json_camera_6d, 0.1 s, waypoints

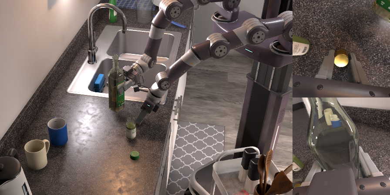R -146 -47 1924, -70 59 -40, -69 -43 59, 66. L -31 99 1897, -48 77 43, 22 -37 90, 31. Camera 1189, 2 -82 -57
{"right": {"position": [-0.146, -0.047, 1.924], "rotation": [-0.180, -0.686, -0.705, -0.688, -0.425, 0.589], "gripper": 0.066}, "left": {"position": [-0.031, 0.099, 1.897], "rotation": [-0.852, -0.524, -0.011, 0.216, -0.371, 0.903], "gripper": 0.031}}

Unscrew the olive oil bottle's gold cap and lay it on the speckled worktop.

{"right": {"position": [-0.146, -0.048, 1.923], "rotation": [-0.179, -0.687, -0.705, -0.688, -0.425, 0.588], "gripper": 0.094}, "left": {"position": [-0.029, 0.099, 1.897], "rotation": [-0.855, -0.518, -0.016, 0.210, -0.375, 0.903], "gripper": 0.054}}
